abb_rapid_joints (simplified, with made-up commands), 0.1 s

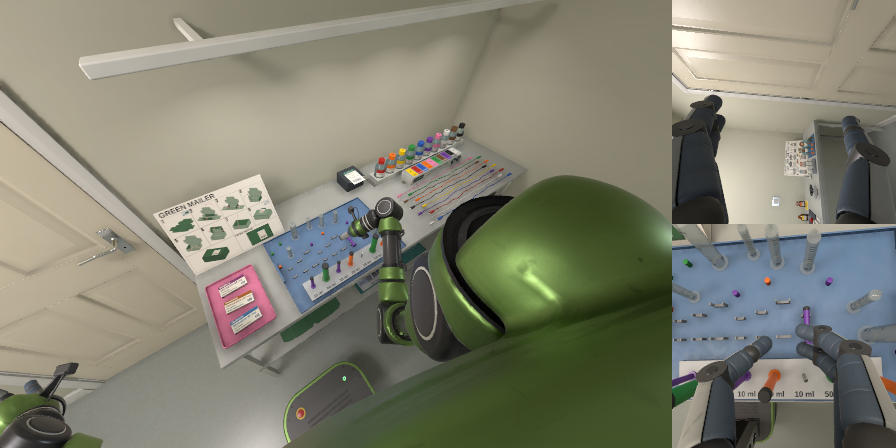R joints 36 6 102 52 -108 57, 523 -382 148, 50 5 -86, 6 -100 -2, 26, tips 0 -22 145, 12 21 147, -12 21 147. L joints 34 -12 142 0 -80 0, 467 483 388, 83 56 0, 0 0 -100, 126, tips 0 75 145, 12 -74 147, -12 -74 147. Torso joints 750. Base. Head -33 52. Camera 95 -42 899, 52 -34 -78, -55 -84 0
T_ROB_R: MoveAbsJ [36.0,5.7,101.9,52.3,-108.0,56.8], v10, fine, tool0;
T_ROB_R: g_MoveTo 25.6;
T_ROB_R: Set_thumb [0.0,-21.8,145.0];
T_ROB_R: Set_index [11.5,20.9,146.7];
T_ROB_R: Set_middle [-11.5,20.8,146.6];
T_ROB_L: MoveAbsJ [34.4,-12.3,142.5,0.4,-80.2,-0.2], v10, fine, tool0;
T_ROB_L: g_MoveTo 126.1;
T_ROB_L: Set_thumb [0.0,75.2,145.4];
T_ROB_L: Set_index [11.5,-74.1,146.5];
T_ROB_L: Set_middle [-11.5,-74.1,146.5];
Set_torso [749.6];
Set_base [0.0,0.0,0.0];
Set_head [-33.2,51.6];

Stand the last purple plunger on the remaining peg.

T_ROB_R: MoveAbsJ [33.7,15.3,89.7,46.0,-111.6,62.9], v500, fine, tool0;
T_ROB_R: g_MoveTo 25.3;
T_ROB_R: Set_thumb [0.0,-21.9,144.9];
T_ROB_R: Set_index [11.5,20.5,146.6];
T_ROB_R: Set_middle [-11.5,21.0,146.5];
T_ROB_L: MoveAbsJ [34.4,-12.4,142.6,0.4,-80.2,-0.3], v10, fine, tool0;
Set_base [0.1,-0.1,0.0];
